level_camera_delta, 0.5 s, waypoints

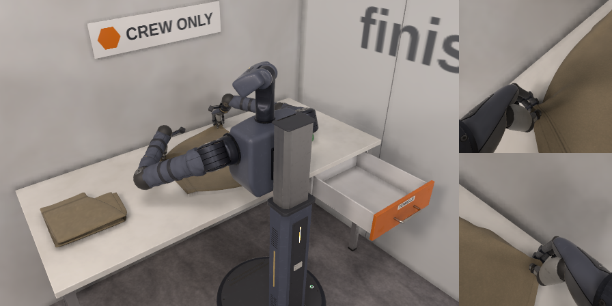R -112 1057 2066, 0 100 0, -55 0 83, 0, tips 18 46 121, 21 60 126, 4 56 125, -12 52 122, -28 54 110. L -385 1060 1744, 0 100 0, 55 0 -84, 0, tips 18 -48 120, 23 -62 126, 3 -57 124, -13 -53 122, -28 -55 110. Base. Camera 1877, -2 51 86, 100 4 0

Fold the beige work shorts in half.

R509438486t503533479i499471487m501488494r500499500l501499500 L505465492500500500500t503469480i497528488m501512495r500500500l500500500 B500500500
